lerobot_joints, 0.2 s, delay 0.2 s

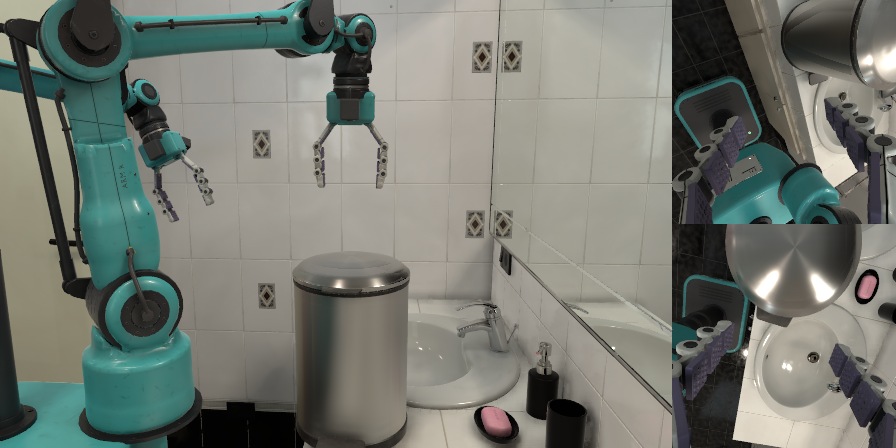R joints 50 -6 82 5 87 -50, 310 -472 558, 10 2 -99, 1 -100 -2, 94. L joints -24 6 98 25 85 19, 435 -116 490, -8 -42 -91, -5 -91 42, 80. Torso joints 270. Camera -649 -529 659, 98 9 -18, 9 -100 -1
{"right_j1.pos": 49.7, "right_j2.pos": -5.7, "right_j3.pos": 81.9, "right_j4.pos": 5.2, "right_j5.pos": 86.8, "right_j6.pos": -50.3, "right_grip.pos": 81, "left_j1.pos": -23.8, "left_j2.pos": 6.4, "left_j3.pos": 97.9, "left_j4.pos": 24.6, "left_j5.pos": 84.7, "left_j6.pos": 18.9, "left_grip.pos": 69, "t1.pos": 269.5}

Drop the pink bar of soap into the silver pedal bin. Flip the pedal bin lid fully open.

{"right_j1.pos": 57.2, "right_j2.pos": 7.5, "right_j3.pos": 91.5, "right_j4.pos": 9.0, "right_j5.pos": 85.3, "right_j6.pos": -58.4, "right_grip.pos": 79, "left_j1.pos": -25.7, "left_j2.pos": 2.7, "left_j3.pos": 109.0, "left_j4.pos": 37.7, "left_j5.pos": 81.8, "left_j6.pos": 16.9, "left_grip.pos": 60, "t1.pos": 269.5}
